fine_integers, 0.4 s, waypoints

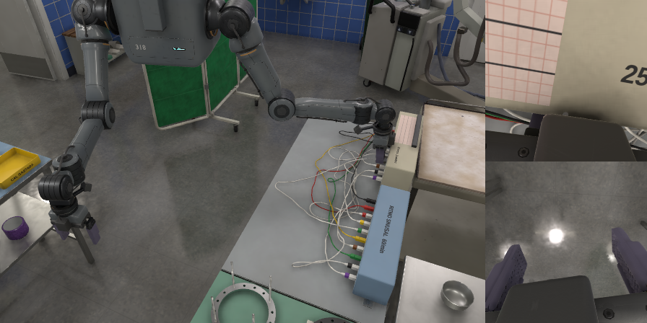R 585 -149 101, 0 0 -100, 0 -100 0, 94. L 3 786 52, 3 13 -99, 97 -23 0, 18. Base. Camera 1197 501 996, -75 -16 -65, -19 98 -3
58470,-14877,10070,31414,-2,-1,9400,341,78592,5220,-23959,-18859,-1629,1816,0,0,0

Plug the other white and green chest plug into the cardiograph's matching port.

58479,-14862,10063,31417,-9,-1,9400,69,77391,8132,-23897,-18808,-1741,1826,3,11,-1
